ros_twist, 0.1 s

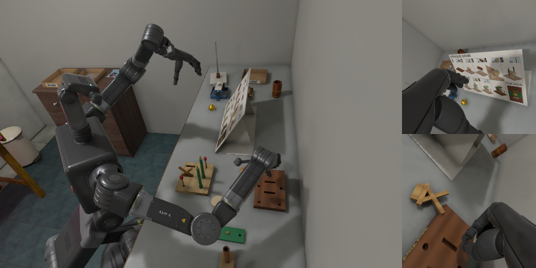R 627 -361 78, 16 -17 -97, 70 72 -1, 0, tips 14 38 125, 17 51 126, 6 44 74, -10 40 66, -22 39 59. L 503 24 422, 0 0 -100, -100 0 0, 96, tips 15 12 123, 21 -106 124, 4 -106 125, -13 -107 122, -28 -104 102. Base. Camera 100 -839 925, 33 68 -66, 84 -53 -12

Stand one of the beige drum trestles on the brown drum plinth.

right_twist: {linear: {x: -0.011, y: 0.134, z: 0.001}, angular: {x: 0.23, y: 0.50, z: 0.33}}
right_gripper: {position: 0.020}
right_thumb: {thumb_x: -0.002, thumb_y: -0.058, thumb_z: -0.002}
right_index: {index_x: -0.005, index_y: 0.060, index_z: -0.007}
right_middle: {middle_x: 0.000, middle_y: 0.000, middle_z: 0.000}
right_ring: {ring_x: 0.000, ring_y: 0.000, ring_z: 0.000}
right_little: {little_x: 0.000, little_y: 0.000, little_z: 0.000}
left_twist: {linear: {x: 0.000, y: 0.000, z: 0.000}, angular: {x: 0.00, y: 0.00, z: 0.00}}
left_gripper: {position: 0.096}
left_thumb: {thumb_x: 0.000, thumb_y: 0.000, thumb_z: 0.000}
left_index: {index_x: 0.000, index_y: 0.000, index_z: 0.000}
left_middle: {middle_x: 0.000, middle_y: 0.000, middle_z: 0.000}
left_ring: {ring_x: 0.000, ring_y: 0.000, ring_z: 0.000}
left_little: {little_x: 0.000, little_y: 0.000, little_z: 0.000}
cmd_vel: {linear: {x: 0.000, y: 0.000}, angular: {z: 0.00}}
